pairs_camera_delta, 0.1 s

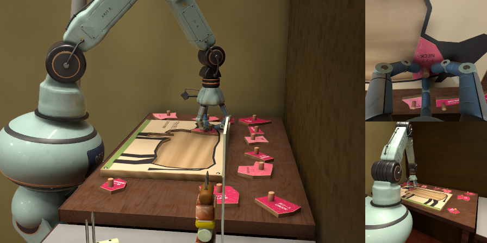R 95 27 1548, 0 97 23, 67 -17 73, 27, tips 0 -22 132, 18 10 132, -19 11 132. Base. Camera 424, 0 -97 -24

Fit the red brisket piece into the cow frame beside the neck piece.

position x=+0 y=-3 z=-1 grip=+1 thumb thumb_x=+0 thumb_y=+1 thumb_z=+0 index index_x=+0 index_y=+0 index_z=+0 middle middle_x=-1 middle_y=+0 middle_z=+0
